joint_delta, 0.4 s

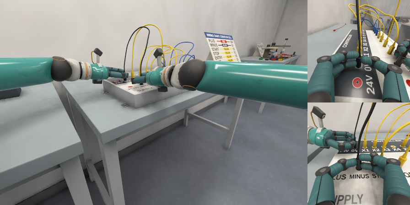R joints 70 34 -54 85 0 -22 147, 684 50 873, 76 62 -20, 63 -77 3, 5, tips 0 -13 130, 12 8 130, -12 12 131. L joints 68 42 -37 60 128 -27 15, 756 123 874, 66 -73 -19, -74 -67 0, 5, tips 0 13 130, 12 -8 130, -12 -11 131. Torso joints 415. Base. Head 0 23. Camera 193 0 982, 92 0 -39, 0 -100 0

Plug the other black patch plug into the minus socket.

R503505492504490498517514t500493500i500509500m500506499 L498501501504500501501513t500505500i500491500m500495499 B500500500
